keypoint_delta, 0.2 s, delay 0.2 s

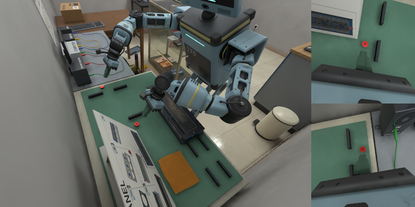R -288 570 733, -42 86 -28, -56 0 83, 0. L -25 576 437, -40 89 -20, -44 1 90, 0. Base. Camera 1515, 4 75 67, 100 -5 0

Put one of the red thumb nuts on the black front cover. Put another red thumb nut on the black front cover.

R491504500501500495496500502 L492499504498501503502500495
